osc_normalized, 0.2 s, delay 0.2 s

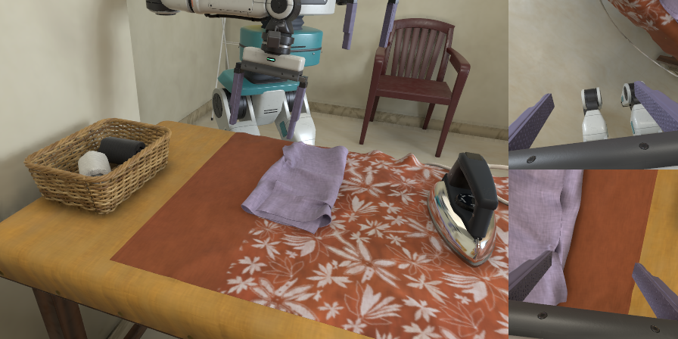R 514 -320 94, 4 -16 -99, -70 -71 9, 128. L 372 86 237, 0 0 -100, 0 -100 0, 128. Camera 1202 -699 409, -77 41 -48, 45 89 4

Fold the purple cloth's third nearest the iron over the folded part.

[-0.089, 0.134, 0.174, -0.076, -0.175, 0.077, -1.00, 0.000, 0.000, 0.000, 0.000, 0.000, 0.000, -1.00]
